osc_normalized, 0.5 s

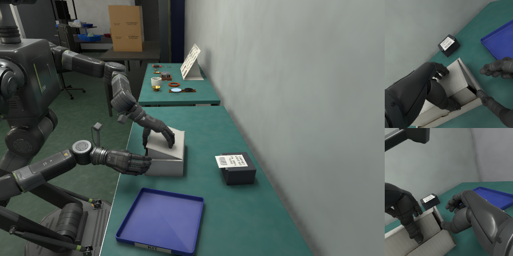R 443 -276 101, 86 30 -41, 43 -85 29, 34, tips 14 19 125, 21 68 125, 4 68 125, -12 69 121, -27 71 109. L 495 -202 107, 11 -3 -99, -97 22 -11, 87, tips 15 4 124, 21 -97 125, 4 -99 124, -13 -93 121, -27 -87 110. Base. Camera 463 -978 616, 19 86 -48, 98 -20 3

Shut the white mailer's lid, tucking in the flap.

[0.260, -0.382, 0.117, -0.651, 0.066, 0.230, 0.75, 0.014, 0.000, 0.003, 0.000, -0.010, 0.007, 0.000, -0.014, 0.002, 0.000, -0.004, 0.000, -0.006, 0.003, 0.000, -0.074, 0.018, -0.013, 0.033, 0.142, -0.010, -1.00, 0.001, 0.060, -0.005, 0.000, -0.065, -0.007, 0.000, -0.058, 0.005, 0.000, -0.088, -0.002, -0.001, -0.072, -0.027, 0.000, 0.000, 0.000]
